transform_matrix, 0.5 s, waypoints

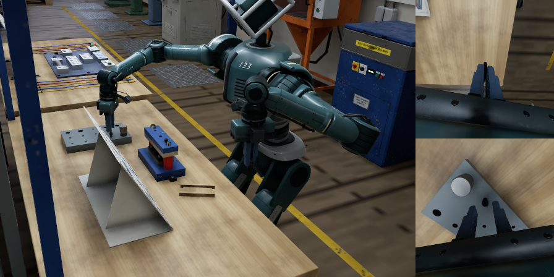R 511 -315 76, 0 -1 -100, 50 87 -1, 29. L 287 400 240, 0 -1 -100, -99 16 0, 5. Base. Camera 859 1292 809, -40 -81 -43, -90 43 4
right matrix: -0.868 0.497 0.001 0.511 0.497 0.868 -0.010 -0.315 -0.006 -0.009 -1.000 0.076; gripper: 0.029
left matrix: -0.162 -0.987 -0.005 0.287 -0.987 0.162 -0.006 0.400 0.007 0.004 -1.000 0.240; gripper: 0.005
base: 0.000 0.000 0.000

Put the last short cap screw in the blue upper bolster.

right matrix: -0.867 0.498 0.001 0.510 0.498 0.867 -0.011 -0.313 -0.006 -0.009 -1.000 0.054
left matrix: -0.167 -0.986 -0.006 0.286 -0.986 0.167 -0.005 0.400 0.006 0.005 -1.000 0.240; gripper: 0.000
